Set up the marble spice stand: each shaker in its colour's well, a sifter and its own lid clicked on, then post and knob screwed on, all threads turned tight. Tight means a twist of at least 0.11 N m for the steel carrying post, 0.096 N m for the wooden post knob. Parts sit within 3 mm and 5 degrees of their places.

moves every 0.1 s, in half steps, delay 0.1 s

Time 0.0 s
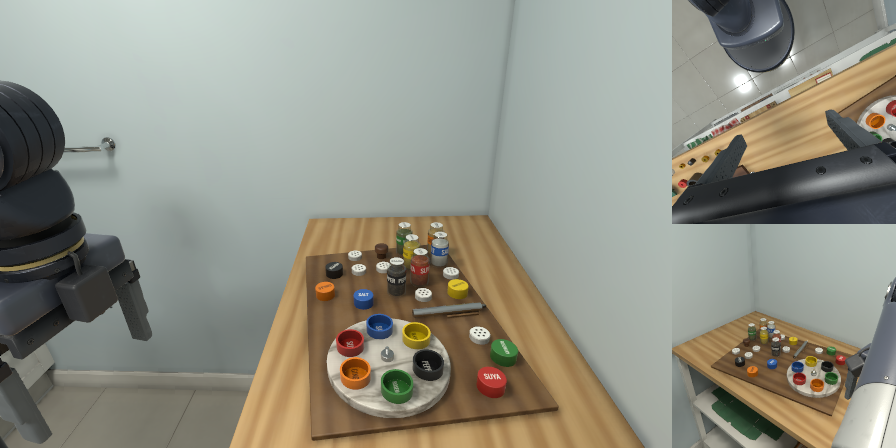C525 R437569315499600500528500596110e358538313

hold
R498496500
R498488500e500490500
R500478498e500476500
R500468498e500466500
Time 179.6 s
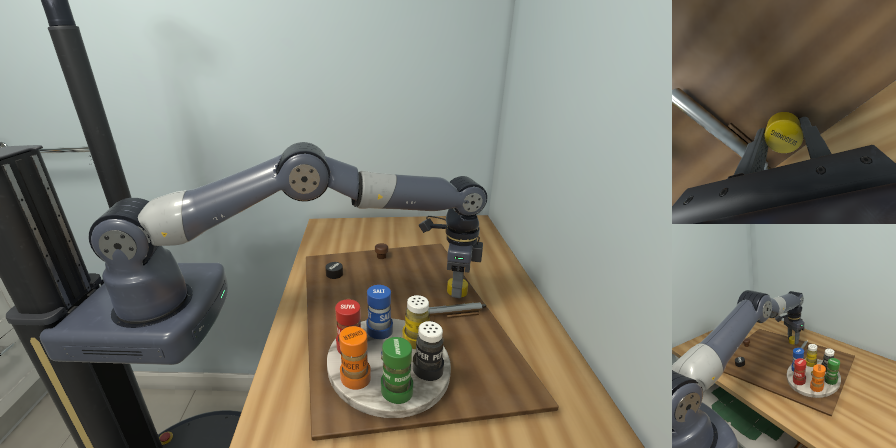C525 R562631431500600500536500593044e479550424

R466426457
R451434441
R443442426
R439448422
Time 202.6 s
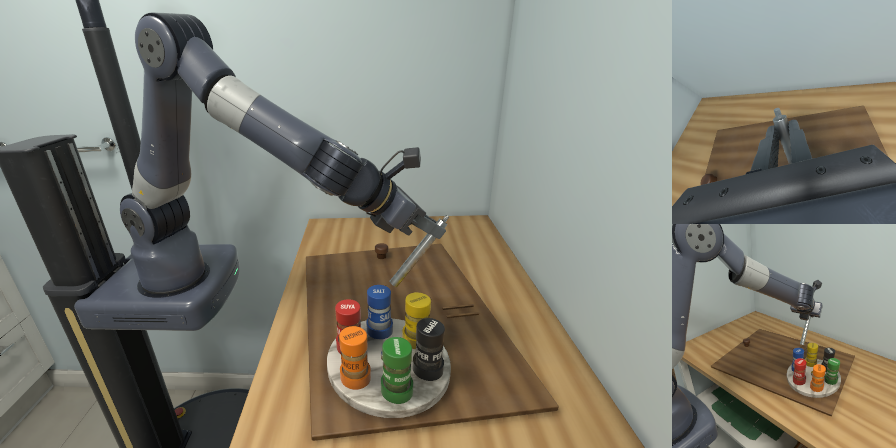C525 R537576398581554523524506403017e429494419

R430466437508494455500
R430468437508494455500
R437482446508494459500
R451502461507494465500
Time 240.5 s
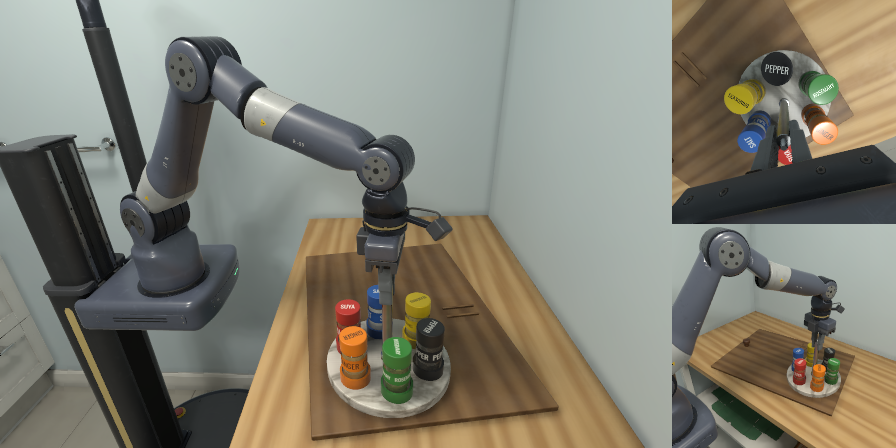C525 R515598379500600500472500404017e445505415

hold
hold
hold
hold
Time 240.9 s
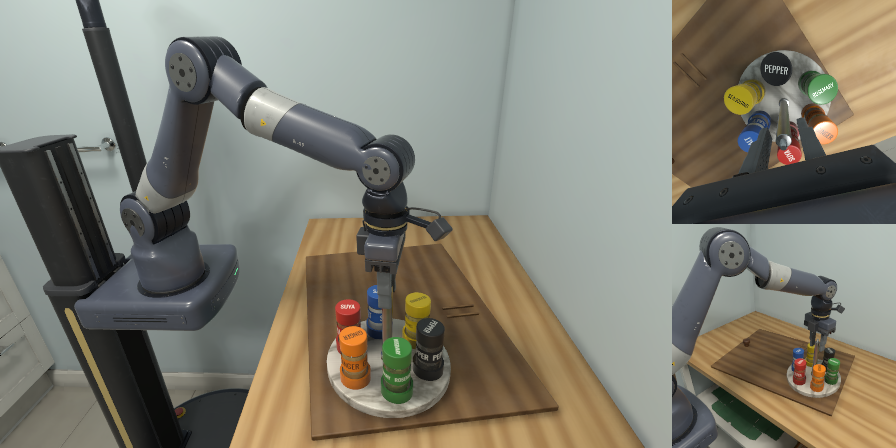C525 R515597379500600500471500404046e445505415

hold
hold
R498500500
R498488500500494500500
R498468500500482500500
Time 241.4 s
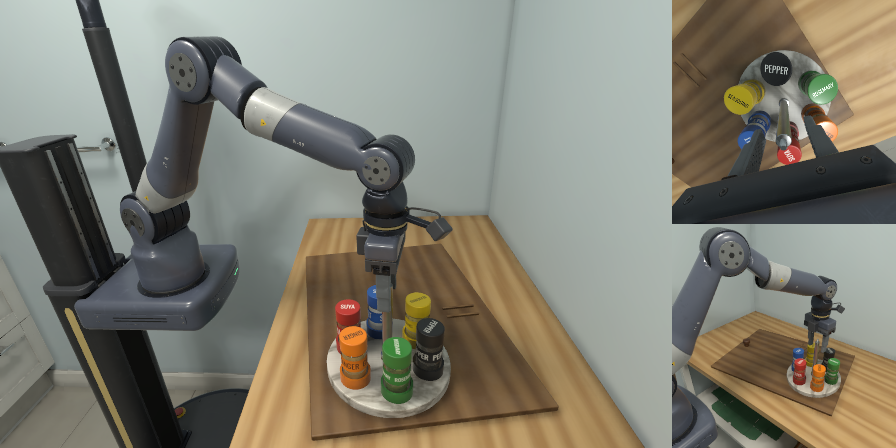C525 R515597379500600500472500404054e445505415

R498444502498470500500
R497426506498458500500
R498430518500452500500
R499454530500452500500
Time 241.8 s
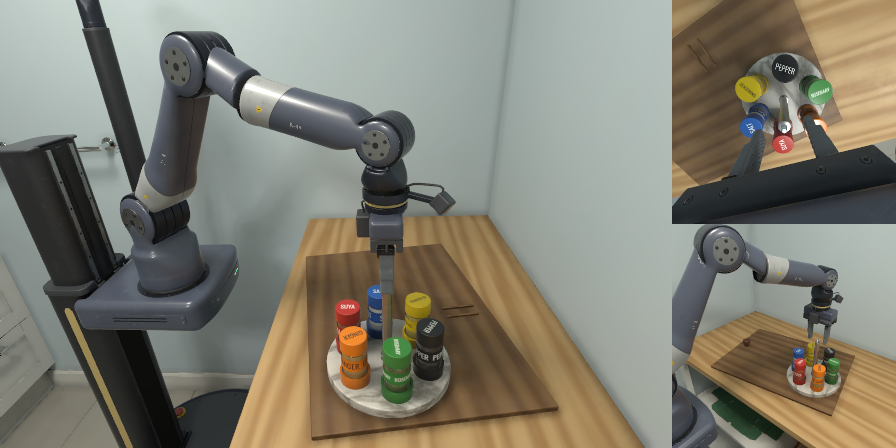C525 R515585380500600499497499400054e441501418

R503486551500452500500
R505512575500448500500
R507530593500444500500
R507538601500442500500
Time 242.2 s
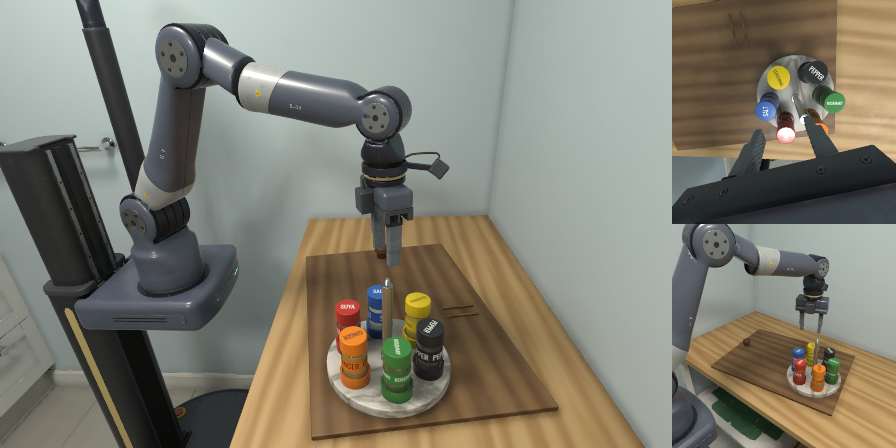C525 R516583393501600500535499406054e440499424

R507540601500440500500
R507540601500434500500
R507538599500426500500
R507538597500420500500
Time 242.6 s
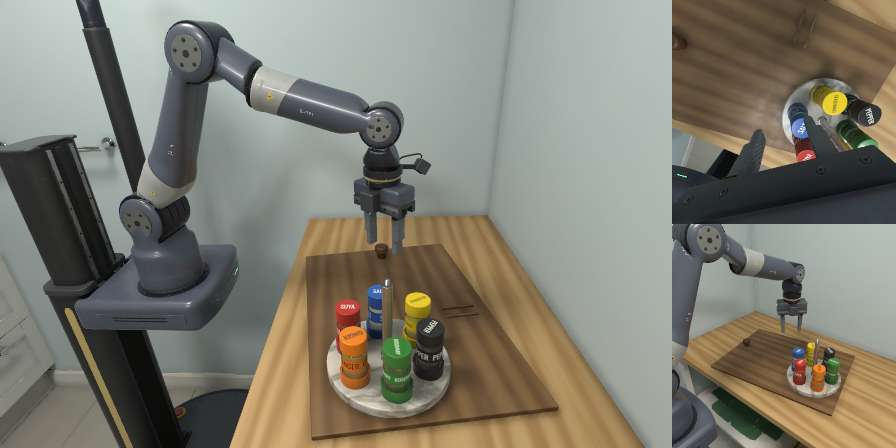C525 R518592415500600499575499434054e442499432

R507538595500416500500
R507538595500414500500
R507536595500414500500
R507536597500412500500
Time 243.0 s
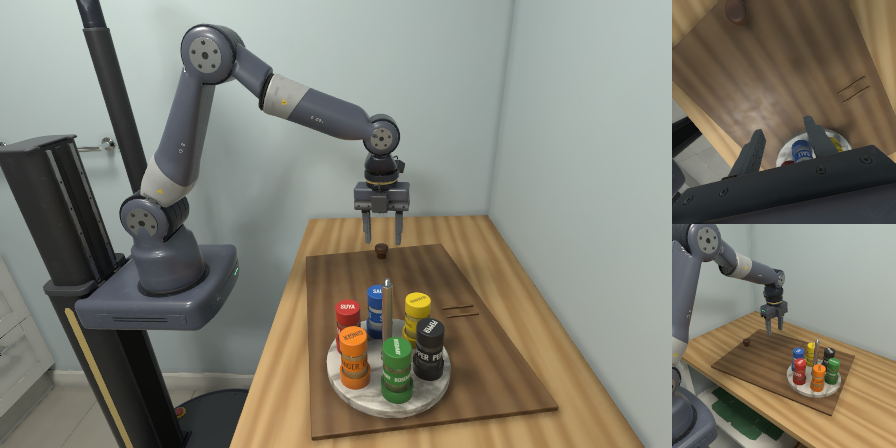C525 R520601436501600499600499492054e446501440

R505536593500414500500
R507538595500414500500
R507538597500414500500
R507538597500412500500
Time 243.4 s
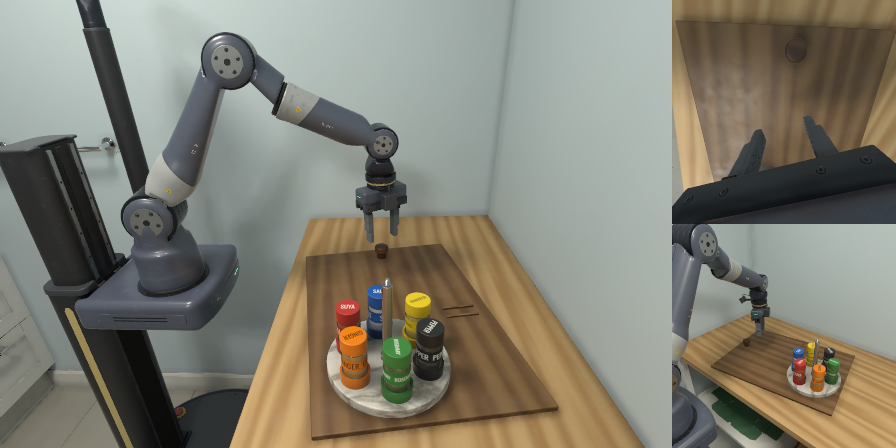C525 R522609457500600499584500554054e451505450

R506534589500418500500
R505532577500430500500
R503530555500448500500
R502530526502474500500
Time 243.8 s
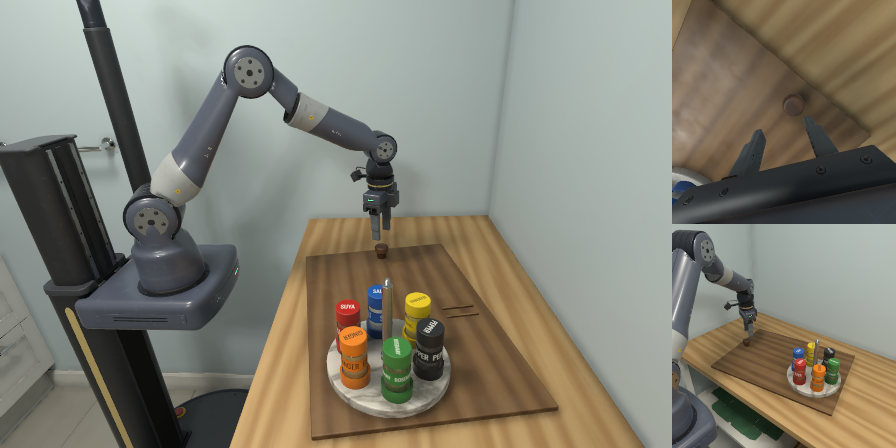C525 R523617476500600499542501591054e456510458

R499522506502492500500
R498510500
hold
hold
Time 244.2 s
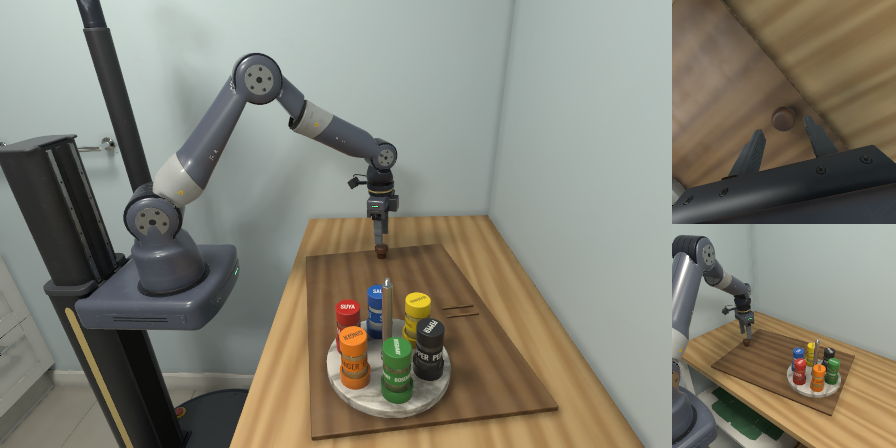C525 R524621478500600500535500594054e457512459

hold
hold
hold
R498498496
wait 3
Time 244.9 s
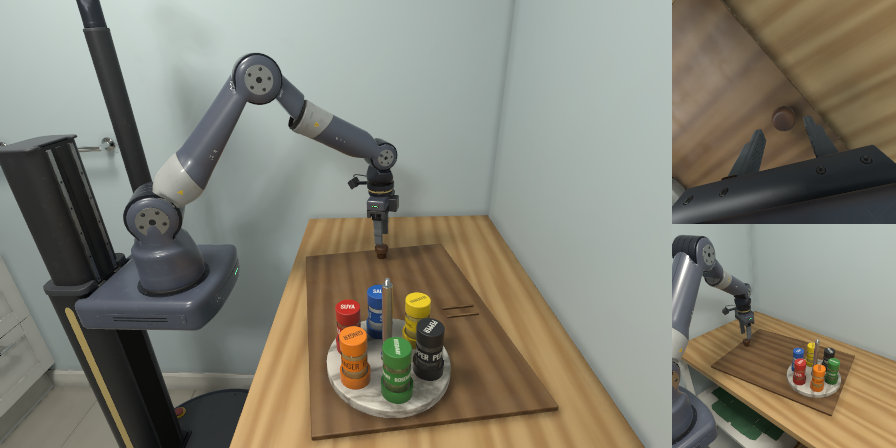C525 R524621477500600500535500594054e457512459

R498512500
R498528500
R498538500
R498540498
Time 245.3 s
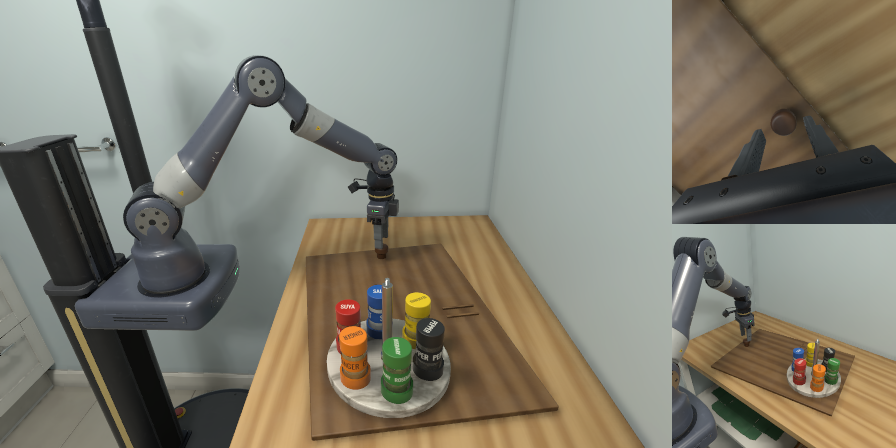C525 R524626478500600500535500594054e459514460

R498534498
R498526498
hold
R498502498
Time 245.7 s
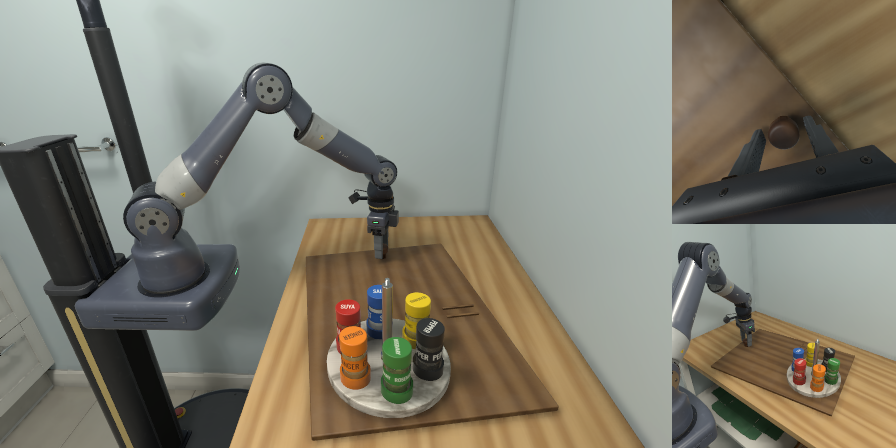C525 R524632478500600500535500594054e462517460

hold
hold
R498498500500500500476
hold
hold
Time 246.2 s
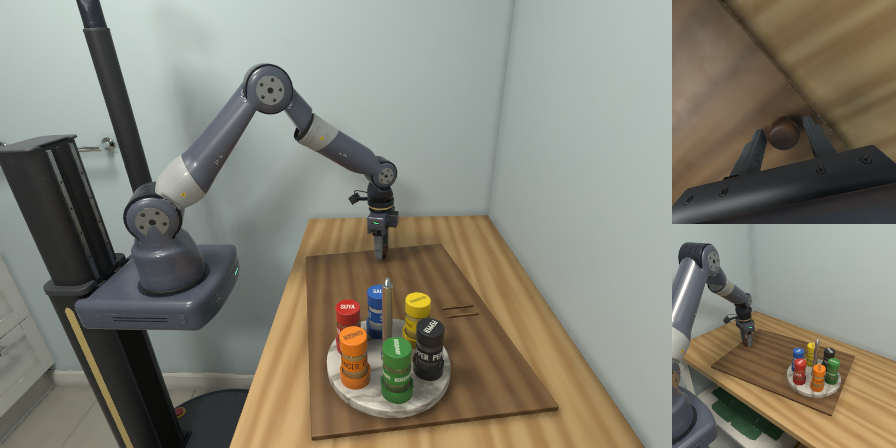C525 R524632478500600500535500594043e462517460

hold
hold
hold
R497488494500492500500
R497470490500480500500
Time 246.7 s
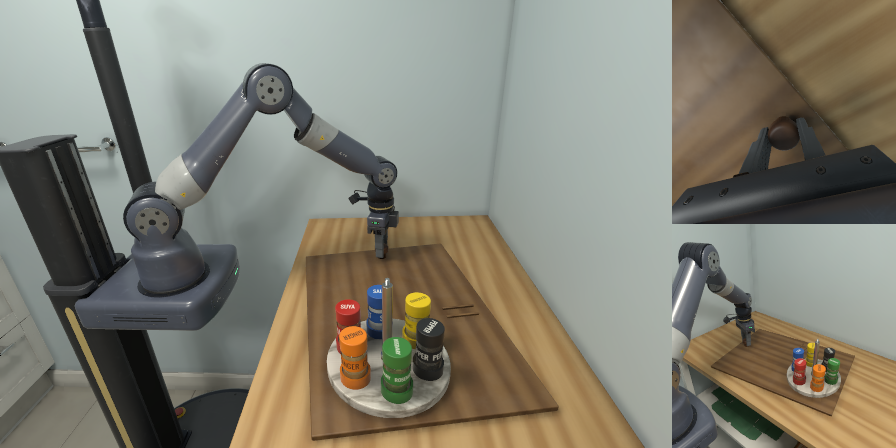C525 R524632478500600500534500594036e462517460

R495454471500464500500
R493448443500450500500
R490448417500440500500
R489448407498434500500
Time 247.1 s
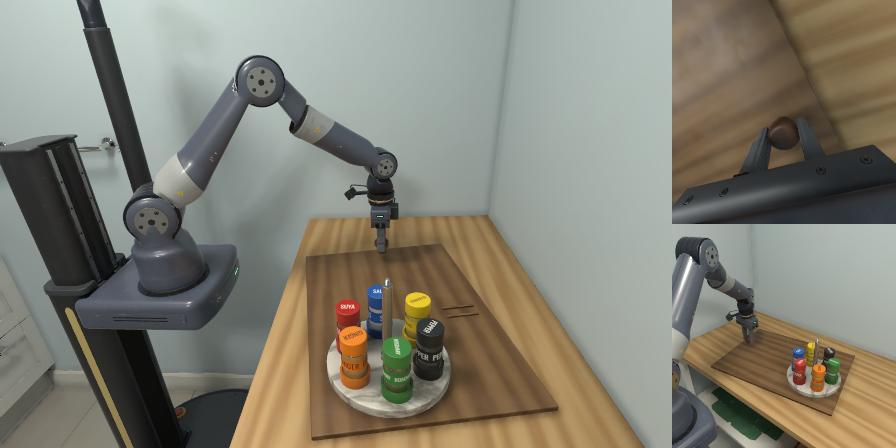C525 R523623469500600500505500600036e457510453

R489446401498430500500
R489444399498428500500
R489446401498428500500
R489448403498426500500
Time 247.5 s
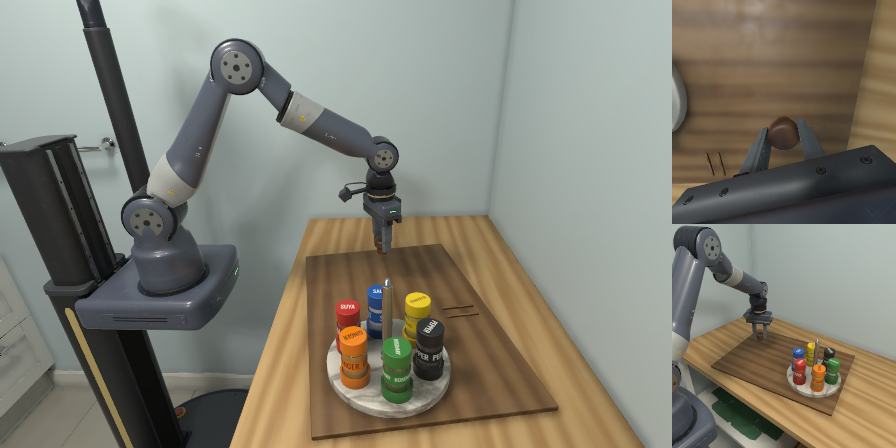C525 R521611448500600500454500589036e450503443

R489448399498422500500
R489448401498420502500
R489446401498418502500
R489446401498420500500
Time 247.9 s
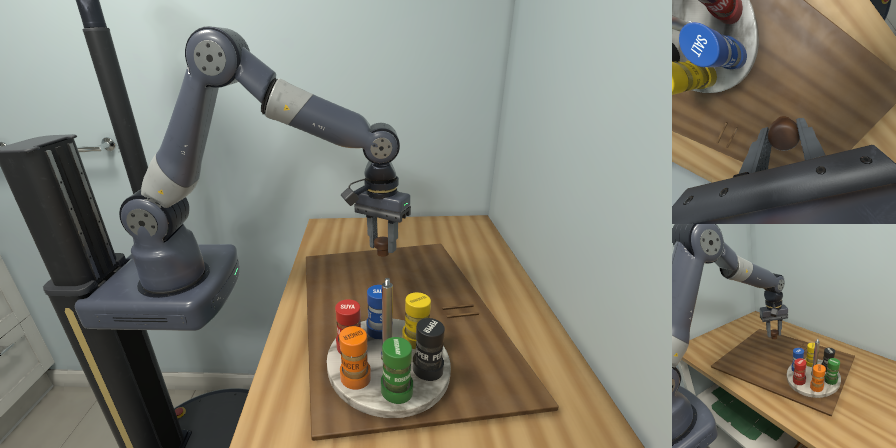C525 R519600426500600500412500548036e444500434

R491446403498422500500
R489446403498420500500
R489448401498420500500
R489446401498420500500
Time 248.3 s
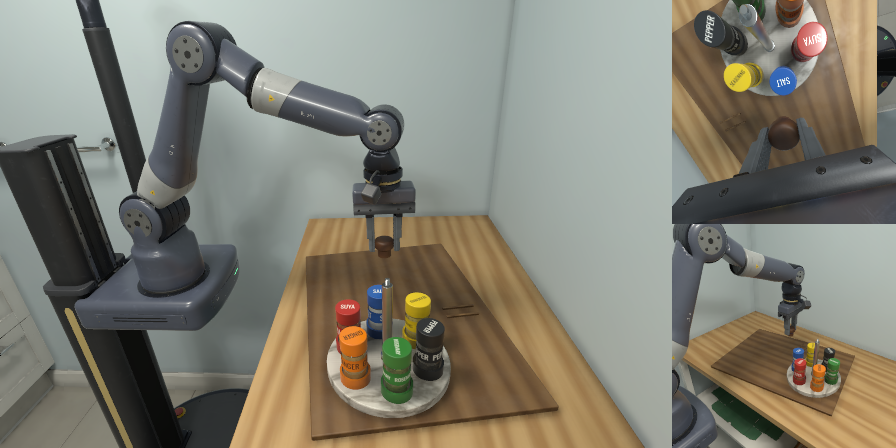C525 R517589405500600500400500491036e440499427

R489448405498420502500
R490454411498426502500
R493470427498438500500
R495492451500456500500
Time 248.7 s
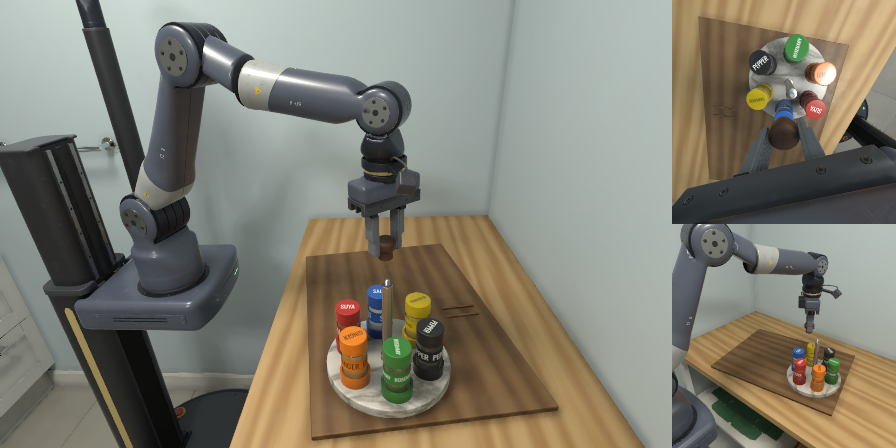C525 R515578385500600500421500439036e440500419

R496510474500474500500
R497526486
R497526494498498500500
R498512498
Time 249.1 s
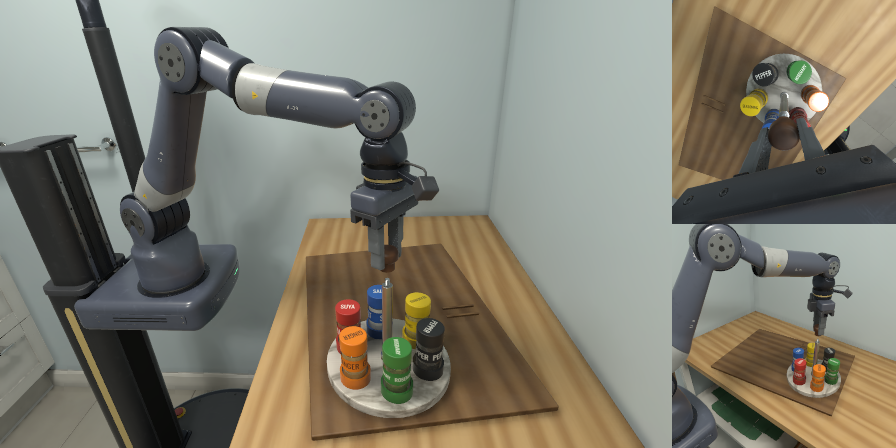C525 R514582379500600500432500427036e441502417

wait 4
R498498502
hold
hold
hold
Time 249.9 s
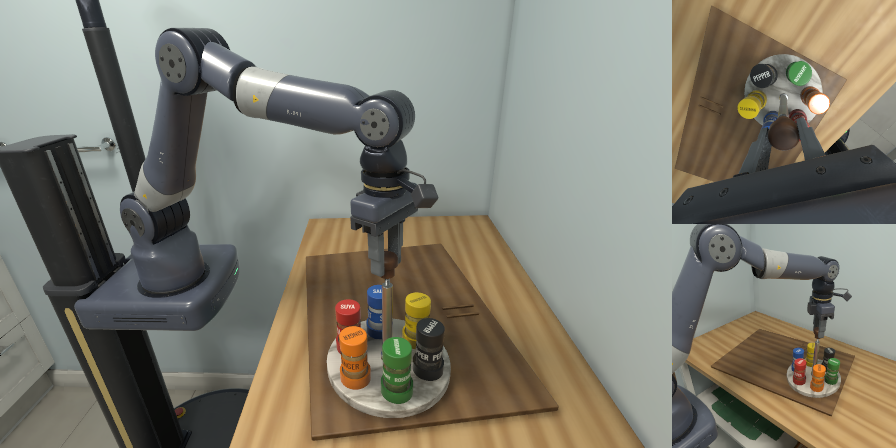C525 R514582379500600500432500427036e441501417

R498502502
R498506502
R500508502
R500508500
R498510500
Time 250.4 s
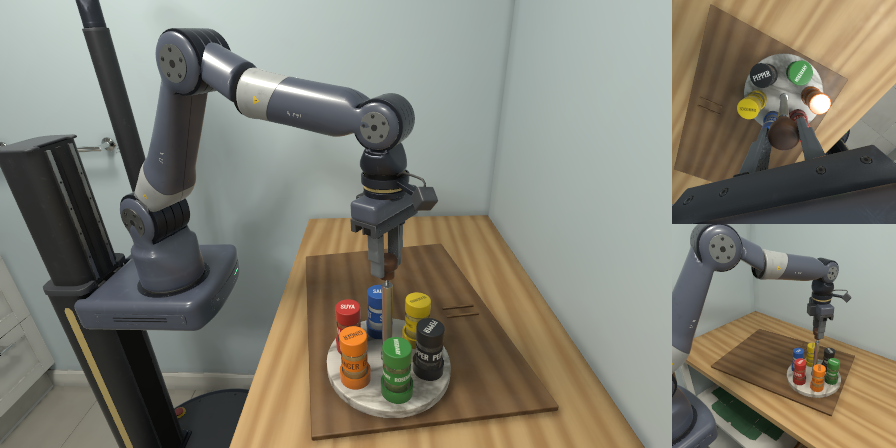C525 R515584379500600500432500427036e442502417

R498510500
R498510500
R498510500
R498508500
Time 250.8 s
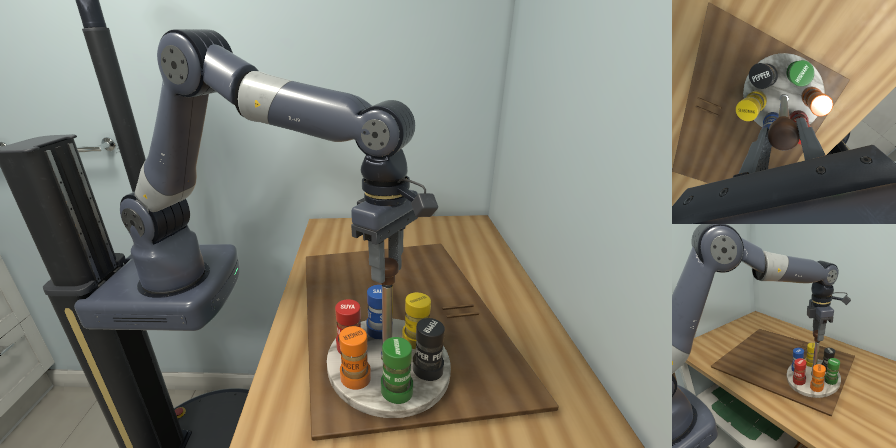C525 R515586379500600499432500427036e442502417

R498508502
hold
R498500500
hold
hold
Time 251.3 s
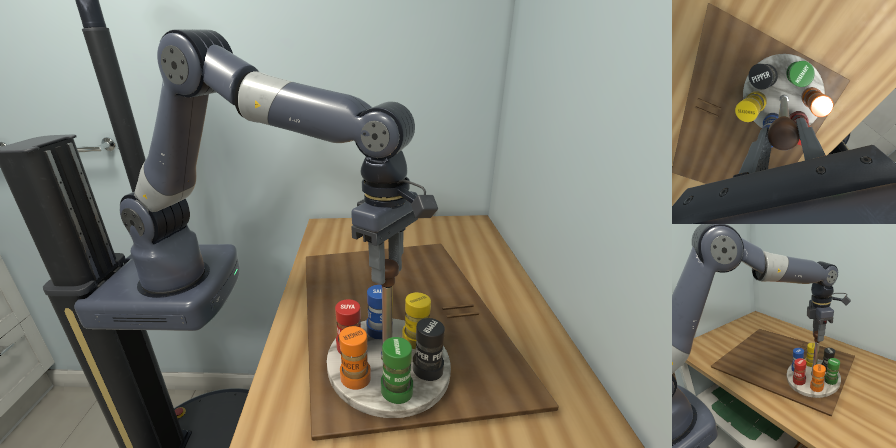C525 R515586379500600499432500427036e442502417

hold
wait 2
R498500502502550500506
R498500502502598498500
R498500502502618498500
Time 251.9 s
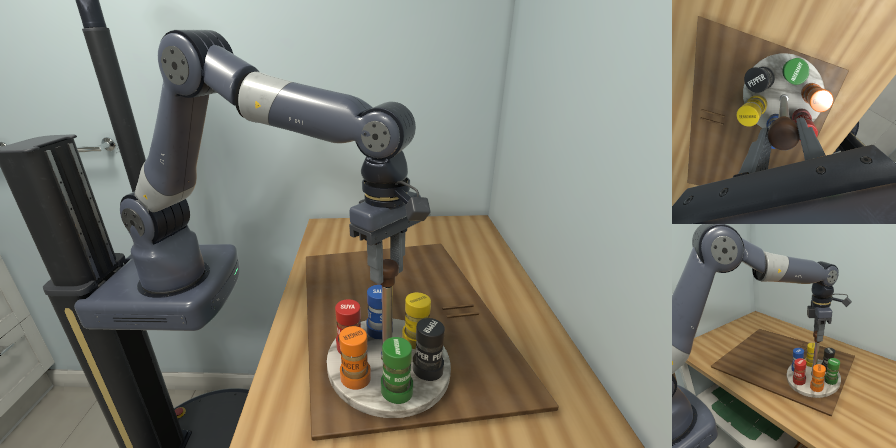C525 R515586379500600500411500455036e442502417

R498500502502618498500
R498500502502618498500
R498500502502622498500
R496500502500618498500
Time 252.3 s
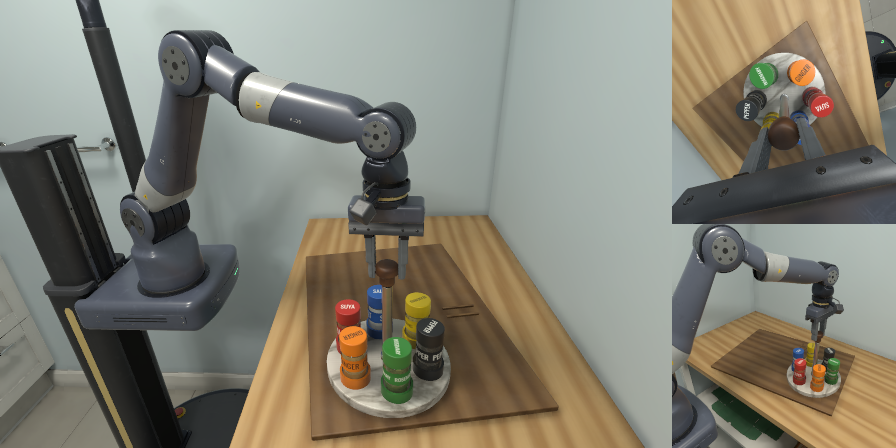C525 R515586379500600500409500542036e443502417

R496500502500618498500
R496500502502618498500
R496498502502620498500
R496498502502618500500
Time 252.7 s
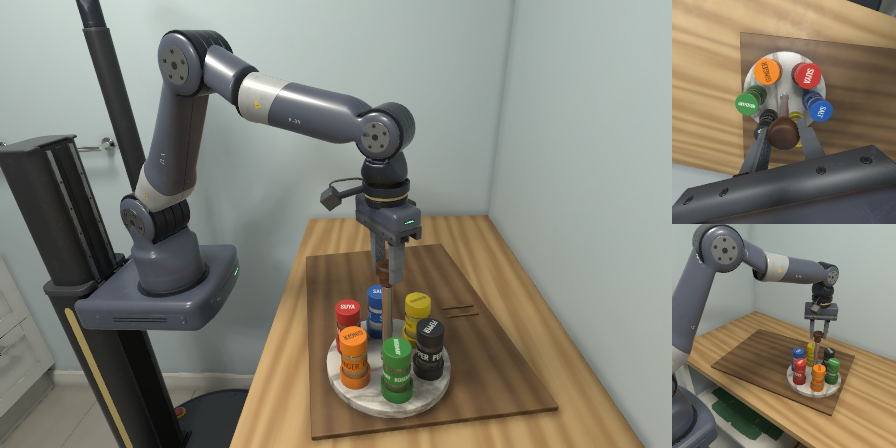C525 R515586379501600500476500597036e442502417

R496498502502620500500
R496498502502620500500
R496498502502618498500
R496498502502618498500
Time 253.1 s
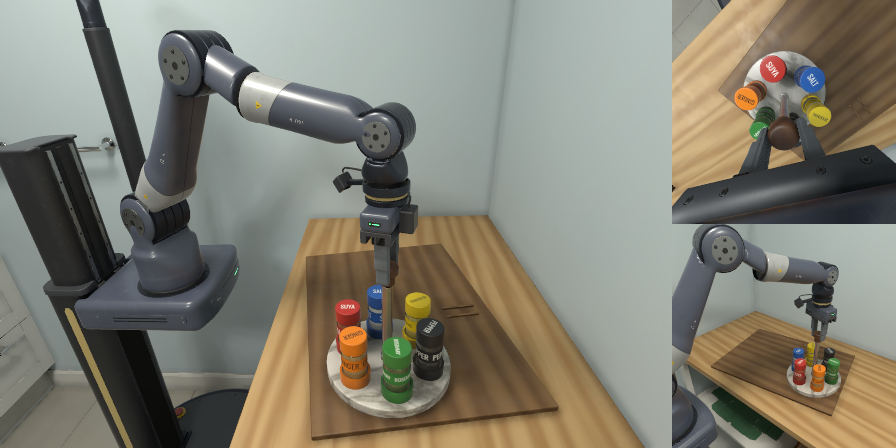C525 R515586379500600499561501579036e442502417

R496498504502618498500
R496498504502618498500
R496498504502618498500
R498498502502618496500
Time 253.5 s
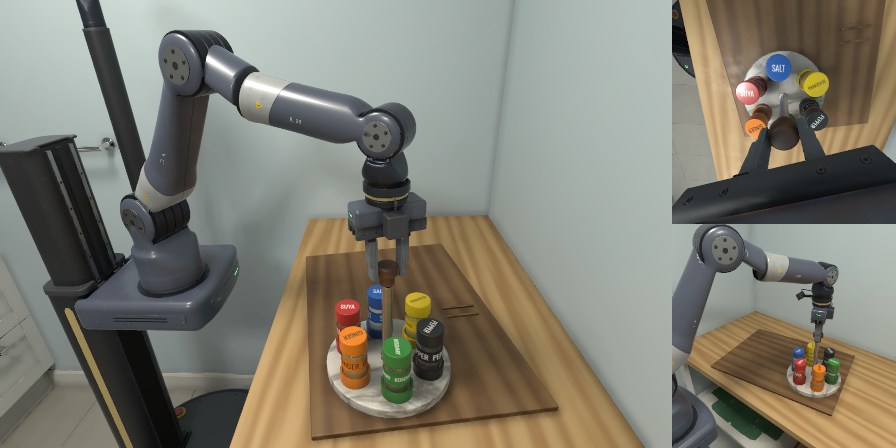C525 R515586379499600499600501503036e443502417

R498498502502620496500
R498498502502620498500
R498498502502618498500
R498498502500618498500
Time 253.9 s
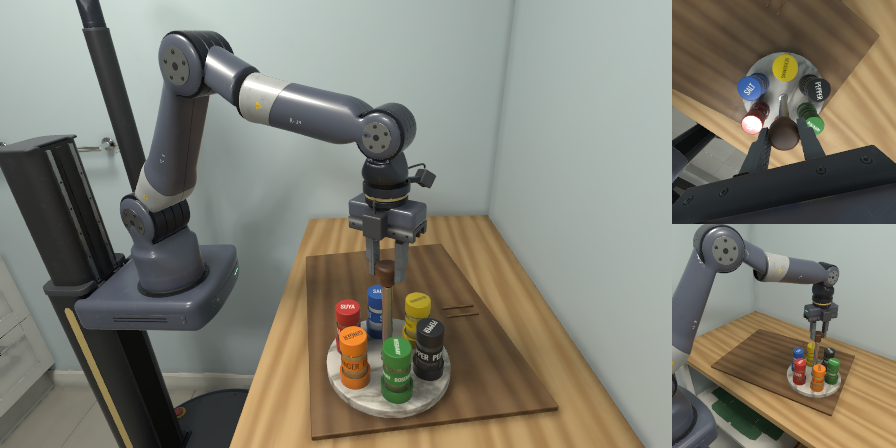C525 R515586379500600500565500424036e443502417

R498498502500620498500
R498498502500618498500
R498498502500612498500
R498498502500570500500
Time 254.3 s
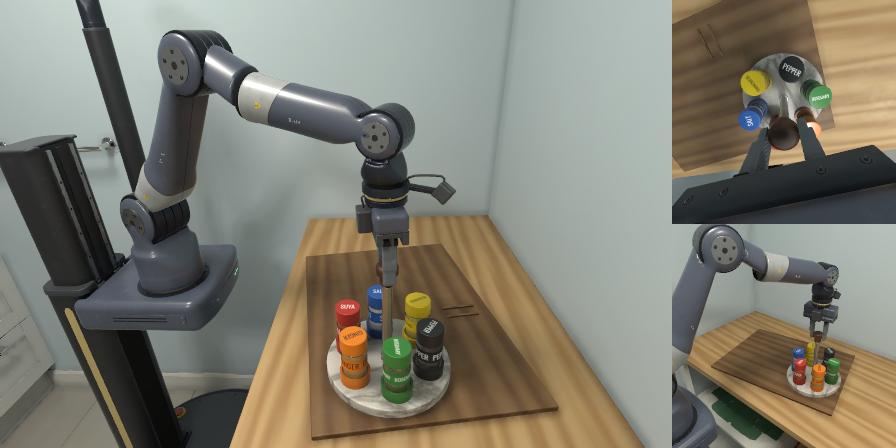C525 R515586379500600500484500401036e442502417

R498498502502526500500
hold
hold
R498498502500450500510
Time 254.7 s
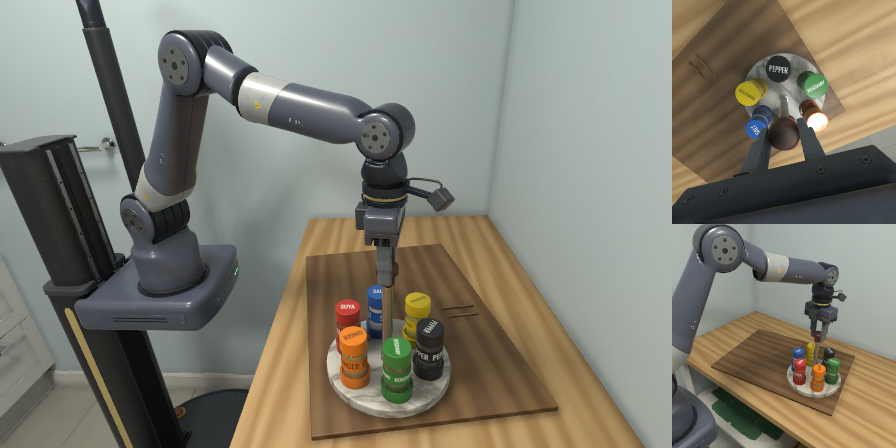C525 R515586379500600500473500404036e442502417

R498498502500400500509
R498498500500384500500
R498500500500382500500
R498500500498380500500
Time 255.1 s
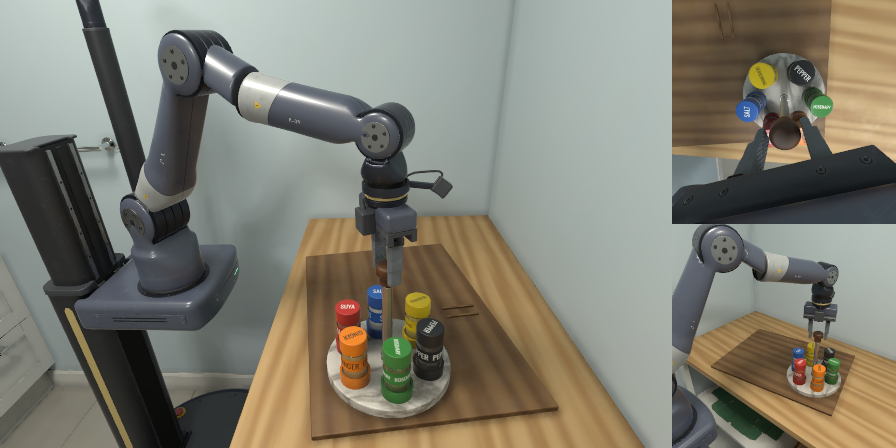C525 R515586379500600500551500414045e442502417

R498500500498382500500
R498498500498382502500
R498498500500382502500
R498498502500382500500
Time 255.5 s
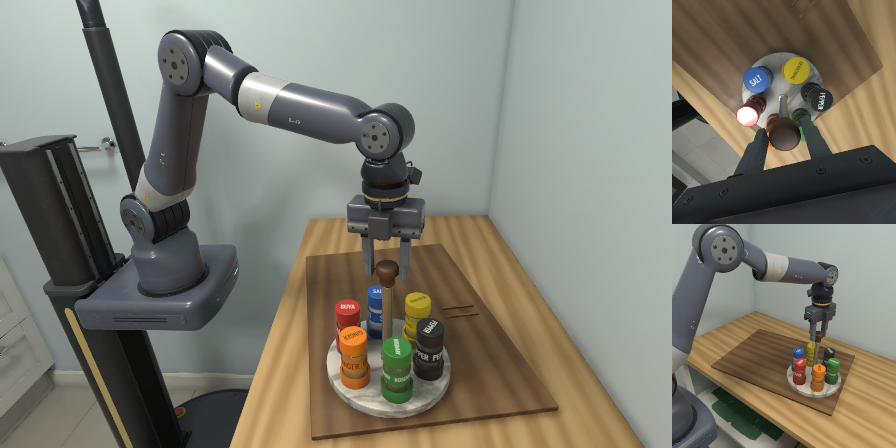C525 R515586379500600500599500486045e443502417

R498500500500382500500
R498498500498382500500
R498498500498380500500
R498498500498380502500
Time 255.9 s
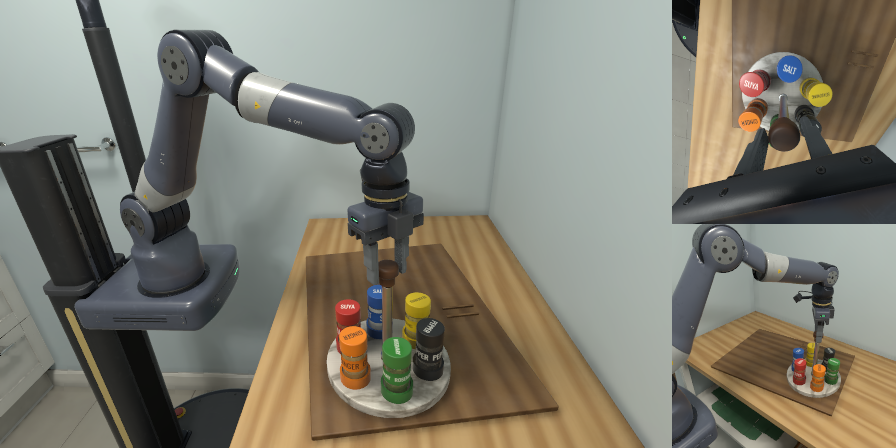C525 R515586379501600500573499568045e442502417

R498500500498380502500
R498500502500380502500
R498498500500382500500
R498498500498382500500
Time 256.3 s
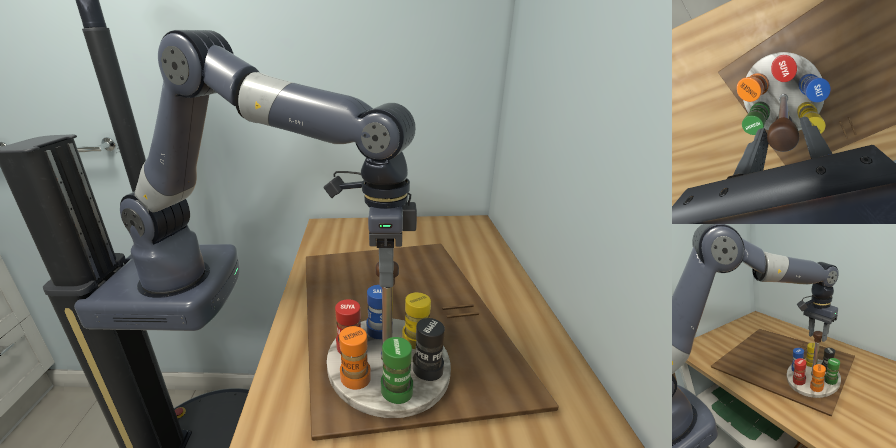C525 R515587379500600500493500600045e442502417

R498498500498380500500
R498498502498382502500
R498500500500382502500
R498500500500380500500
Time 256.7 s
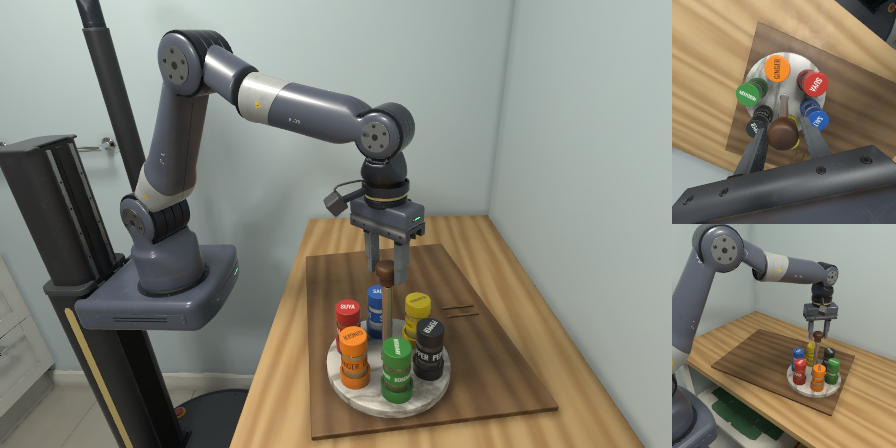C525 R515586379500600500418500557045e443502417

R498500500500380500500
R498498500498382500500
R498498500498380500500
R498498500498382500500
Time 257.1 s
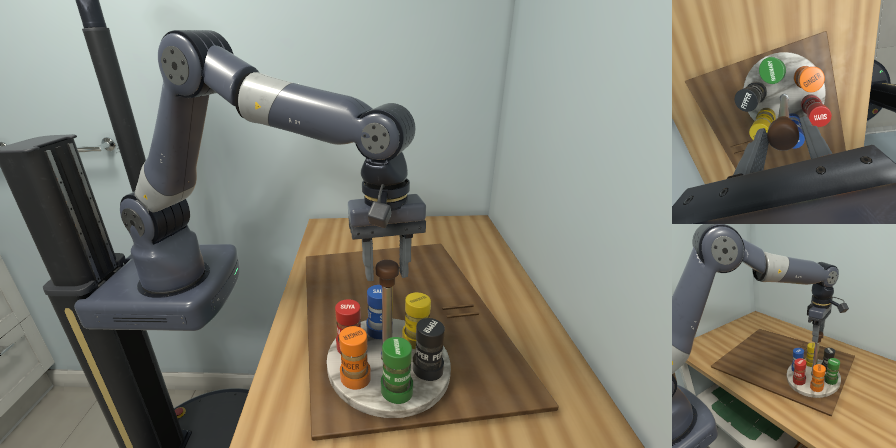C525 R515587379500600500404500471045e442502417

R498498500498390500500
R498498502500430500500
R498498502500474500500
R498500500
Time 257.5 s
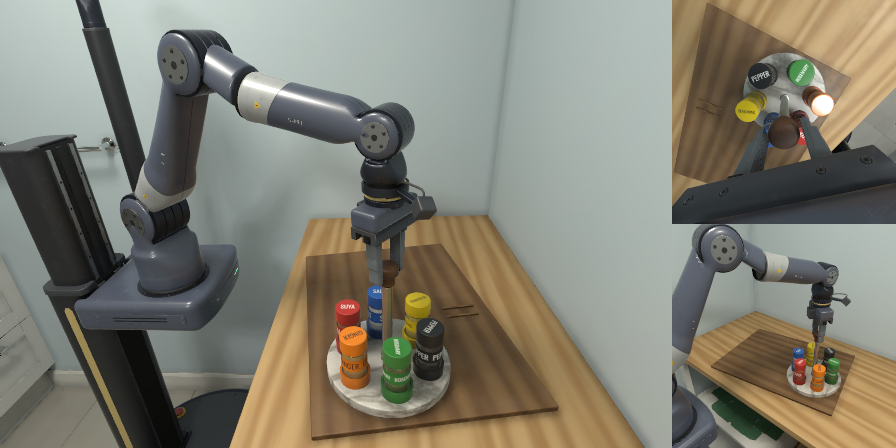C525 R515586379500600500432500426045e442502417

hold
R498498500500510500487
R498498500500550500500
R498500500502594500500
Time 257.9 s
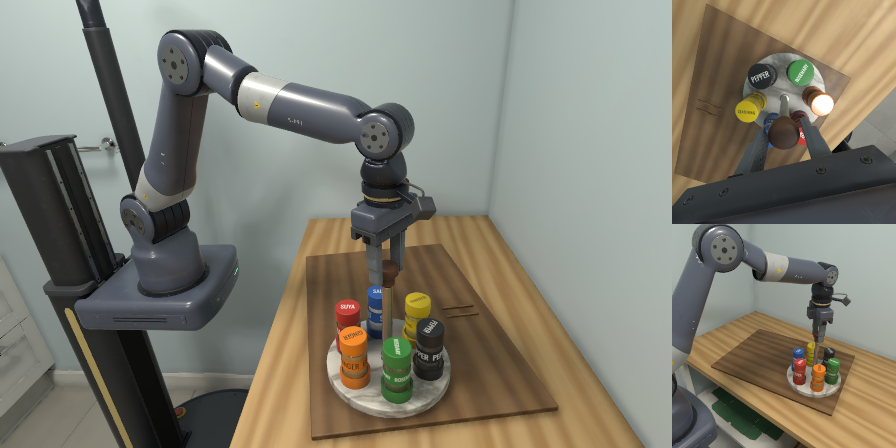C525 R515586379500600500422500438038e442502417

R498500500502616498500
R498500500500618498500
R498500500500618500500
R498500500502620500500
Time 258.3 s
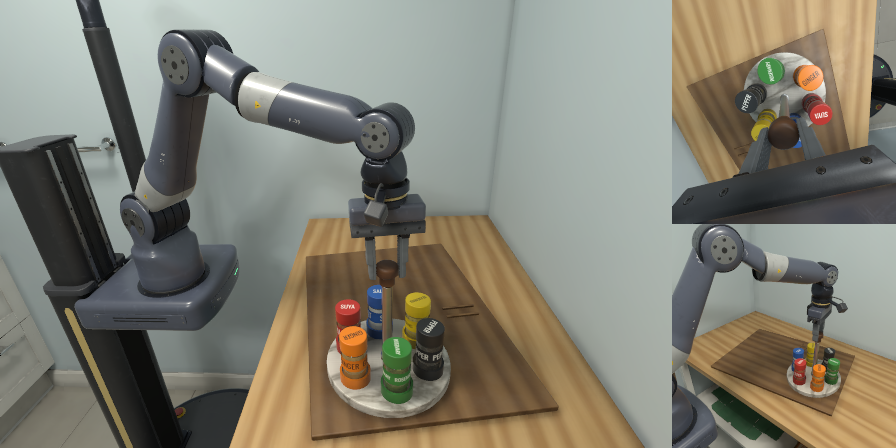C525 R515586379500600500402500520036e443502417

R496500500502620498500
R496500500502618498500
R496500500502618500500
R496500500500622500500
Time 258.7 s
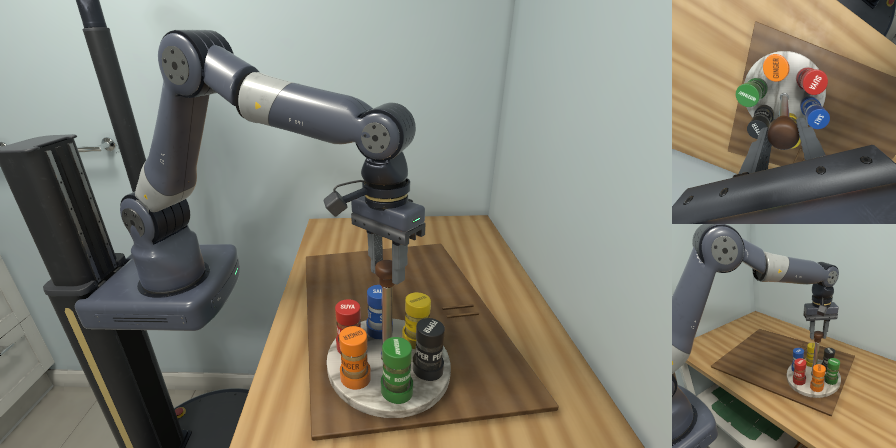C525 R515586379501600500454500589036e442502417

R496500502500622500500
R494500501502618500500
R494500501502620498500
R494500501502618498500
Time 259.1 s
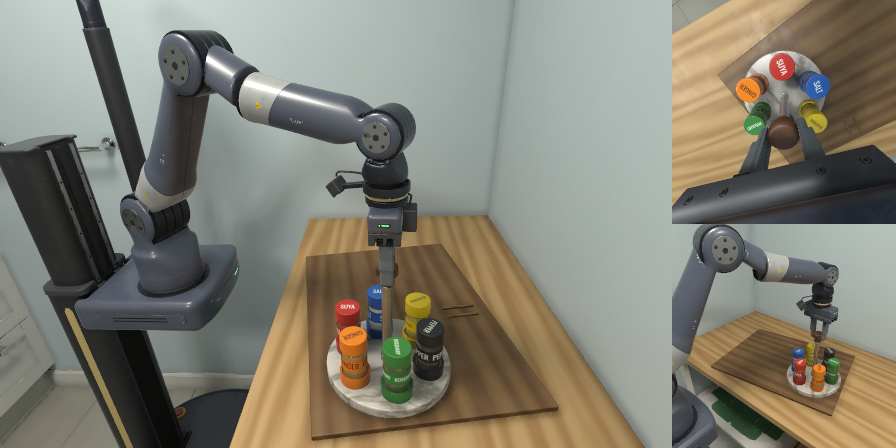C525 R515587379501600499541500591036e442502417

R496500504504618500500
R496500504504618500500
R496500504502620498500
R496500504502618498500
